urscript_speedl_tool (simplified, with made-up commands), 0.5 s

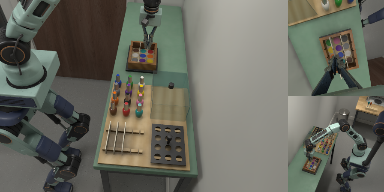R 65 679 919, 0 100 0, -100 0 6, 2. Camera 779, 5 76 65, 100 -7 0

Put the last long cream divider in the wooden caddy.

speedl(in_tool([-0.001, 0.000, 0.034, 0.00, 0.00, 0.00]), a=5)
rq_move(255)
